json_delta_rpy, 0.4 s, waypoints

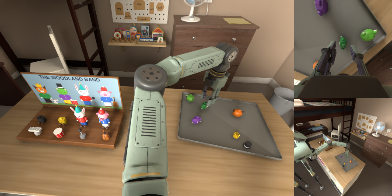R 804 -257 860, 0 0 -100, 85 53 0, 42. Base. Head 5 42. Camera 239 7 1351, 74 6 -67, 9 -100 0

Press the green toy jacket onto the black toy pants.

{"arm": {"position": {"x": 1.4, "y": -0.1, "z": -35.6}}, "base": {"forward": 0.0, "left": -0.1, "turn_left": 0.0}, "head": {"pan": 0.1, "tilt": 0.0}}
